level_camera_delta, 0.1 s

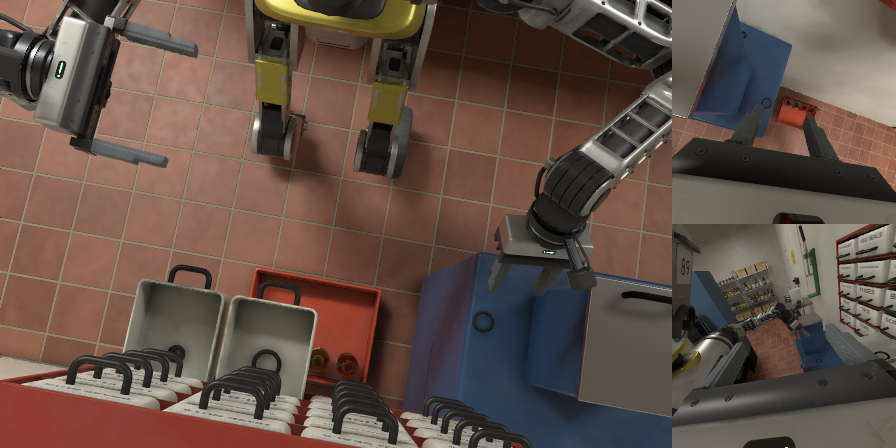R -164 651 229, 97 7 -24, -24 7 -97, 110. L 268 923 62, -11 86 -50, -99 -9 7, 56. Camera 1206, 1 99 16, 100 -1 0

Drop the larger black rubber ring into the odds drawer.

R500500500 L501553491506489498500
